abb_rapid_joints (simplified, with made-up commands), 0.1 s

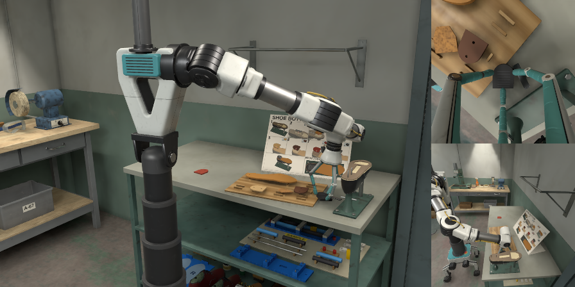R joints 44 56 -58 57 -98 70 -105, 536 -458 823, 1 14 -99, 14 -98 -14, 52, tips 0 -32 200, 28 16 199, -28 16 200. Torso joints 507. Base. Camera -1046 -797 1501, 85 45 -27, 46 -88 -3
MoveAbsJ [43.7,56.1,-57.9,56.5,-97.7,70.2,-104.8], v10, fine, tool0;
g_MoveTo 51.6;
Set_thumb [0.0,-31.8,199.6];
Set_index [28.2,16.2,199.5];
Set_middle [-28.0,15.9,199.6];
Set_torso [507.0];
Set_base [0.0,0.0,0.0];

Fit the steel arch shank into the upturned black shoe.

MoveAbsJ [43.6,56.0,-57.9,56.4,-97.7,70.1,-104.9], v10, fine, tool0;
g_MoveTo 31.1;
Set_thumb [0.0,-23.3,197.2];
Set_index [17.1,10.1,196.7];
Set_middle [-16.2,9.7,196.7];
